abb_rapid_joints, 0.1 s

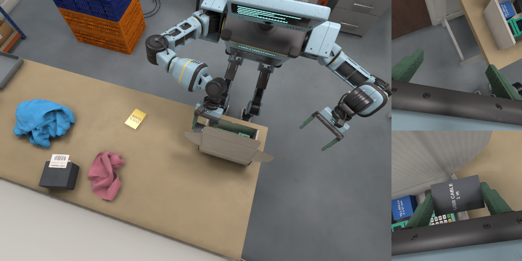R joints 133 33 -93 110 -118 84 83, 596 -122 893, 58 -5 -81, -8 -100 0, 78. L joints 85 69 -24 121 -93 87 9, 502 326 951, 46 -32 -83, -57 -82 0, 110. Torso joints 289. Base. Camera 1007 -27 1848, -38 -12 -92, -32 95 1
T_ROB_R: MoveAbsJ [132.6,32.5,-93.1,109.7,-118.4,84.2,83.4], vmax, fine, tool0;
T_ROB_R: g_MoveTo 78.0;
T_ROB_L: MoveAbsJ [85.3,69.2,-24.1,121.5,-92.7,87.4,9.4], vmax, fine, tool0;
T_ROB_L: g_MoveTo 110.0;
Set_torso [289.0];
Set_base [0.0,0.0,0.0];

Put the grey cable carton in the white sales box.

T_ROB_R: MoveAbsJ [132.1,22.9,-93.4,104.4,-119.2,84.4,85.9], vmax, fine, tool0;
T_ROB_R: g_MoveTo 68.0;
T_ROB_L: MoveAbsJ [85.4,69.3,-24.0,121.5,-92.5,87.3,9.4], vmax, fine, tool0;
Set_torso [288.1];
